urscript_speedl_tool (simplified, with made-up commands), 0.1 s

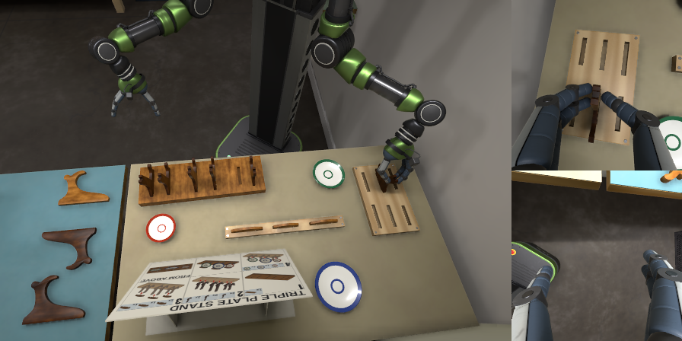R -409 820 655, -18 94 -28, -96 -23 -17, 126, tips 0 -75 146, 12 74 147, -12 74 147. L 489 811 396, 16 88 -45, -98 10 -16, 13, tips 0 16 145, 12 -15 147, -12 -14 147. Base. Camera 1759, 3 89 46, 100 -4 0

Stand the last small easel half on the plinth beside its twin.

right: speedl(in_tool([0.000, 0.000, 0.000, 0.00, 0.00, 0.00]), a=5)
right: rq_move(0)
right: set_thumb([0.000, 0.000, 0.000])
right: set_index([0.000, 0.000, 0.000])
right: set_middle([0.000, 0.000, 0.000])
left: speedl(in_tool([0.000, 0.000, 0.000, 0.00, 0.00, 0.00]), a=5)
left: rq_move(247)
left: set_thumb([0.000, -0.013, 0.000])
left: set_index([0.000, 0.013, 0.000])
left: set_middle([0.000, 0.013, 0.000])
set_base([0.000, 0.000, 0.00])
